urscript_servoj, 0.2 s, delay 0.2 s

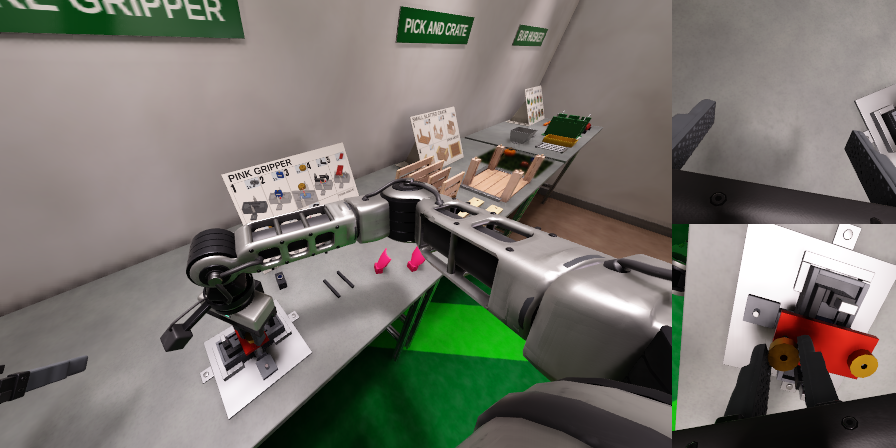R joints 76 13 -91 99 -104 88 -47, 374 18 100, 0 0 -100, 73 68 0, 24. L joints -2 57 6 132 -122 79 14, 410 296 176, 55 -20 -81, -34 -94 0, 110. Torso joints 439. Base. Camera 118 -37 525, 71 -34 -61, -43 -90 0
servoj([1.3313, 0.2211, -1.5878, 1.7224, -1.8121, 1.5370, -0.8120]) # right
rq_move(200) # right
servoj([-0.0268, 1.0021, 0.1098, 2.3031, -2.1248, 1.3822, 0.2364]) # left
rq_move(0) # left
set_torso([0.439])
set_base([0.000, 0.000, 0.0000])

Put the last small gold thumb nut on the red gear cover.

servoj([1.3164, 0.2215, -1.6005, 1.7124, -1.8285, 1.5215, -0.8176]) # right
rq_move(255) # right
set_base([0.000, 0.000, 0.0001])
